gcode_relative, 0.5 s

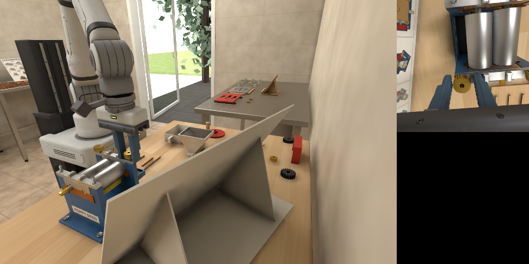R 441 -219 995, -1 1 -100, -100 2 1, 32. Base. Camera 786 -554 1245, -39 83 -39, 91 41 -2

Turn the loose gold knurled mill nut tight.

G91 G1 X0.0 Y-0.1 Z7.6 A0.0 B0.1 C12.1 S32.3
